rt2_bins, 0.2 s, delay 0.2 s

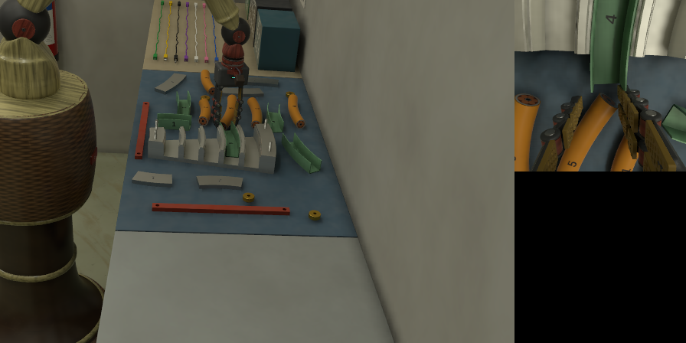R 560 176 39, -2 0 -100, -92 -38 2, 47. Base. Camera 641 -1599 935, 1 86 -51, 99 4 10

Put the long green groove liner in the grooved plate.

0 132 118 128 128 128 121 164 128 128 128
